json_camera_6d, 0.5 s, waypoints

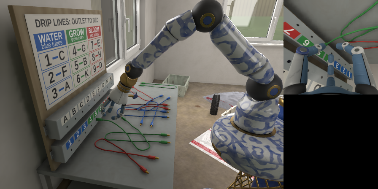R -152 89 850, -48 76 44, 6 52 -85, 33, tips 0 -25 146, 22 13 146, -20 12 146. Base. Camera 529, 0 -92 -40
{"arm": {"position": [-0.152, 0.089, 0.850], "rotation": [0.877, 0.381, 0.293, 0.058, 0.523, -0.851], "gripper": 0.033, "thumb": [0.000, -0.025, 0.146], "index": [0.022, 0.013, 0.146], "middle": [-0.020, 0.012, 0.146]}, "base": [0.000, 0.000, 0.000]}

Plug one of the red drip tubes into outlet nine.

{"arm": {"position": [-0.092, 0.059, 0.864], "rotation": [0.801, 0.536, -0.268, -0.453, 0.250, -0.856], "gripper": 0.033, "thumb": [0.000, -0.025, 0.146], "index": [0.021, 0.012, 0.146], "middle": [-0.021, 0.013, 0.146]}, "base": [0.000, 0.000, 0.000]}
